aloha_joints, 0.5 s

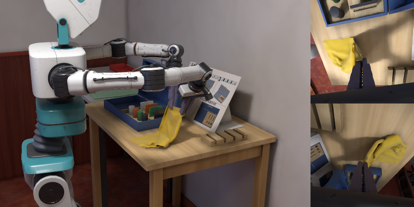R joints 95 26 -101 61 -49 72 -72, 573 -64 151, -9 55 -83, -99 -17 0, 3. L joints 93 10 -90 55 -76 90 -35, 556 37 148, -12 -18 -98, 97 17 -15, 3. Torso joints 395. Base. Camera -71 -1671 744, 29 91 -31, 95 -30 0
[1.626, 0.181, -1.563, 0.954, -1.325, 1.579, -0.611, 0.02, 1.661, 0.451, -1.764, 1.065, -0.861, 1.248, -1.260, 0.02, 0.395, 0.000, 0.000, 0.000]

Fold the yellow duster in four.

[1.760, 0.292, -1.490, 1.292, -1.236, 1.661, -0.346, 0.02, 1.913, 0.604, -1.797, 1.447, -0.887, 1.282, -0.981, 0.03, 0.395, 0.000, 0.000, 0.000]
